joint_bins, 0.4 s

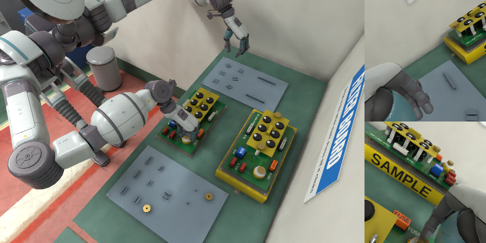R joints 126 34 -89 113 52 -84 81, 764 -1 867, 4 0 -100, 100 0 4, 9, tips 16 38 153, 25 77 155, 9 56 87. L joints 148 81 -99 108 79 -67 30, 726 486 975, 1 -1 -100, -100 0 -1, 29, tips 22 -33 153, 34 -82 155, 9 -83 154. Torso joints 270. Base. Camera 1031 -477 1721, -31 50 -81, 84 54 2

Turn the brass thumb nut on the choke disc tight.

128 128 128 128 128 128 128 36 118 111 131 131 143 132 128 128 128 128 128 128 128 128 128 128 63 128 128 128 128 128 128 128 128 128 128 128 128 128
